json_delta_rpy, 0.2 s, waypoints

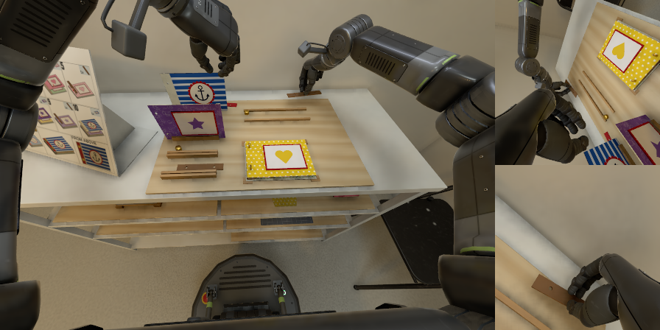R 712 -254 923, 0 0 -100, 100 10 0, 7, tips 15 36 124, 23 56 125, 7 59 126, -10 41 58, -22 41 53. L 517 42 1095, 55 15 -82, -3 99 16, 9, tips 15 -35 124, 21 -59 126, 4 -59 125, -12 -60 122, -28 -62 109. Base. Head -3 47. Camera 143 -5 1269, 57 -4 -82, -5 -100 1

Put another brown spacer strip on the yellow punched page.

{"right": {"position": {"x": 0.0, "y": 0.1, "z": -0.1}, "grip": 0.00, "thumb": {"thumb_x": 1.1, "thumb_y": 5.8, "thumb_z": -1.6}, "index": {"index_x": -0.7, "index_y": -1.3, "index_z": 0.0}, "middle": {"middle_x": -0.3, "middle_y": -3.1, "middle_z": -1.3}, "ring": {"ring_x": -0.1, "ring_y": -0.4, "ring_z": 0.4}, "little": {"little_x": 0.3, "little_y": 0.0, "little_z": 0.0}}, "left": {"position": {"x": 0.4, "y": -0.3, "z": -0.3}, "thumb": {"thumb_x": 0.0, "thumb_y": -0.1, "thumb_z": -0.1}, "index": {"index_x": 0.0, "index_y": 0.7, "index_z": -0.7}, "middle": {"middle_x": 0.0, "middle_y": 0.1, "middle_z": 0.4}, "ring": {"ring_x": 0.0, "ring_y": 0.3, "ring_z": 0.0}, "little": {"little_x": 0.1, "little_y": 0.0, "little_z": 0.0}}}
